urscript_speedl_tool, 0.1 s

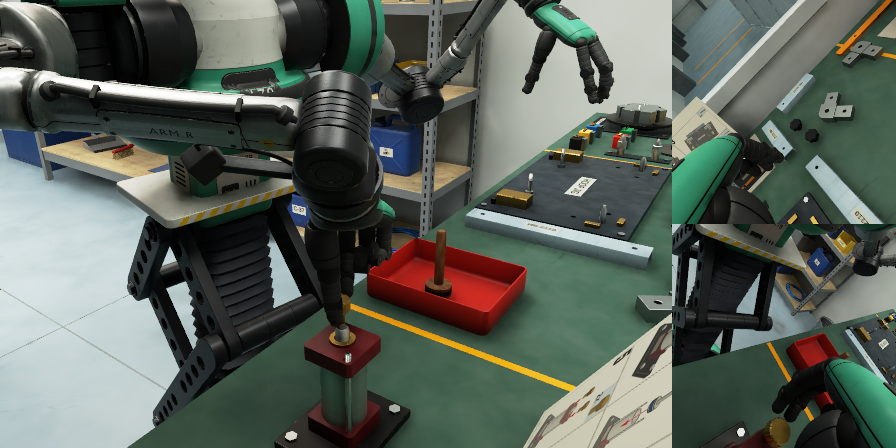R -5 290 484, 2 100 0, 9 -1 100, 32, tips 15 23 125, 24 70 125, 7 70 125, -10 41 66, -21 40 59. L 363 177 934, 1 100 0, -66 1 75, 96, tips 15 12 123, 21 -106 124, 4 -106 125, -12 -107 122, -28 -104 102. Base. Camera 435, -1 40 92, 100 2 0

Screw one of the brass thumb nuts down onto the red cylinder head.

speedl(in_tool([0.000, 0.000, -0.004, 0.04, -0.01, -2.07]), a=5) # right
rq_move(172) # right
set_thumb([0.000, 0.000, 0.000]) # right
set_index([0.000, 0.000, 0.000]) # right
set_middle([0.000, 0.000, 0.000]) # right
set_ring([0.000, 0.000, 0.000]) # right
set_little([0.000, 0.000, 0.000]) # right
speedl(in_tool([0.000, 0.000, 0.000, 0.00, 0.00, 0.00]), a=5) # left
rq_move(0) # left
set_thumb([0.000, 0.000, 0.000]) # left
set_index([0.000, 0.000, 0.000]) # left
set_middle([0.000, 0.000, 0.000]) # left
set_ring([0.000, 0.000, 0.000]) # left
set_little([0.000, 0.000, 0.000]) # left
set_base([0.000, 0.000, 0.00])
